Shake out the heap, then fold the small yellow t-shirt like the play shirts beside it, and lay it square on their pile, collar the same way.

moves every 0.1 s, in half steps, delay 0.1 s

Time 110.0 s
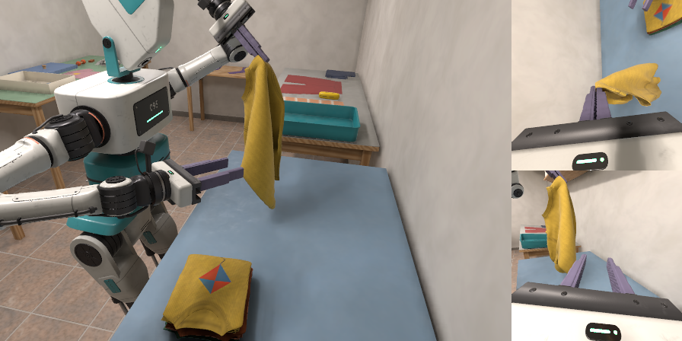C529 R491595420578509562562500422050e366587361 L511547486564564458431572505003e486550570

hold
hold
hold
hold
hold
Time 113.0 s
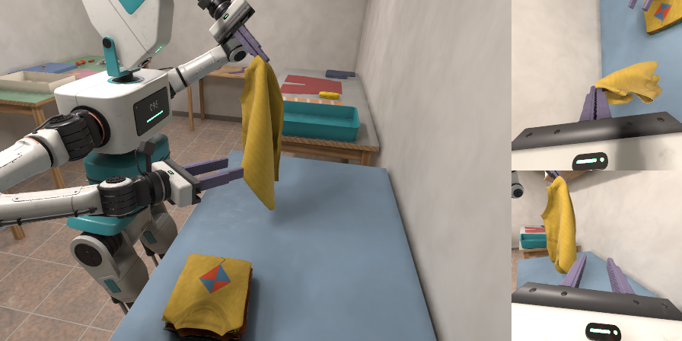C529 R491595420578509562562500422050e366587361 L511547486564564458431572505003e486550570

hold
hold
hold
hold
hold
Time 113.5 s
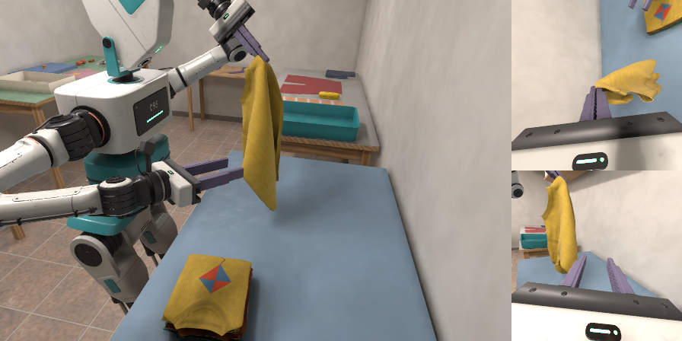C529 R491595420578509562562500422050e366587361 L511547486564564458431572505003e486550570

hold
hold
hold
hold
hold
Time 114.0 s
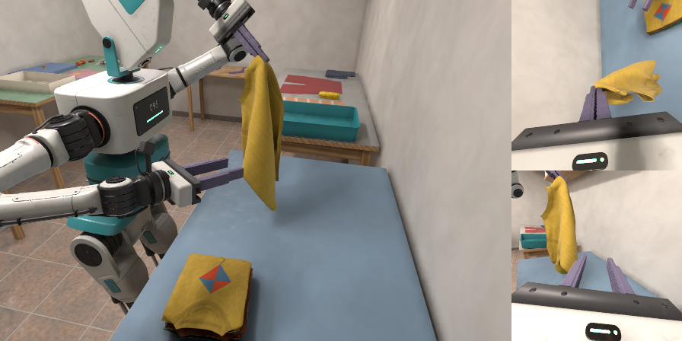C529 R491595420578509562562500422050e366587361 L511547486564564458431572505003e486550570

hold
hold
hold
hold
hold
